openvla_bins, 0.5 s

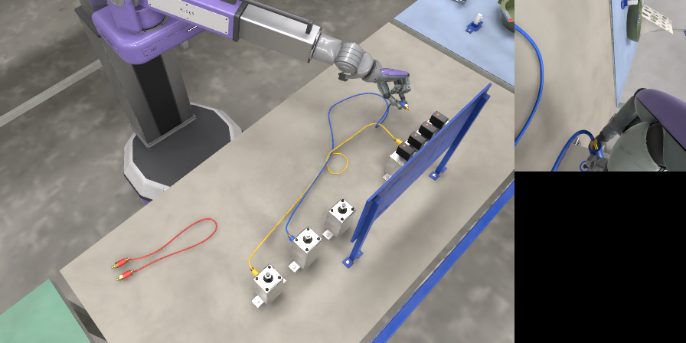R 433 -206 1242, 47 85 24, 79 -52 31, 0, tips 13 39 122, 15 63 122, 7 33 70, -8 29 64, -17 31 56. Base. Camera 1053, -4 -52 -85

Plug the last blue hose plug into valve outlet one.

147 136 124 127 120 114 0 128 127 129 127 129 129 128 128 128 128 128 128 128 128 128 128 128 128
